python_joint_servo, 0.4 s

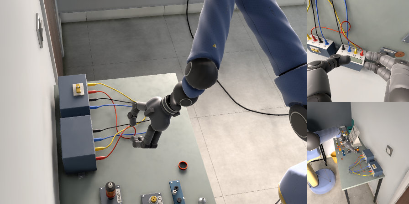R joints -5 117 12 144 -70 -15 66, 559 -507 154, 50 -26 -82, 14 96 -22, 36, tips 0 -30 159, 15 28 160, -15 29 160. Torso joints 567. Base. Camera 882 181 1248, -31 -55 -77, -90 42 6
arm.servo_j([-0.094, 2.049, 0.212, 2.510, -1.223, -0.253, 1.156])
arm.gripper.move(0.036)
arm.move_thumb(0.000, -0.030, 0.159)
arm.move_index(0.015, 0.028, 0.160)
arm.move_middle(-0.015, 0.029, 0.160)
torso.move(0.567)
base.move(0.000, 0.000, 0.000)

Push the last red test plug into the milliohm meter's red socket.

arm.servo_j([-0.060, 2.093, 0.161, 2.515, -1.176, -0.237, 1.158])
arm.move_index(0.015, 0.029, 0.161)
arm.move_middle(-0.015, 0.028, 0.160)
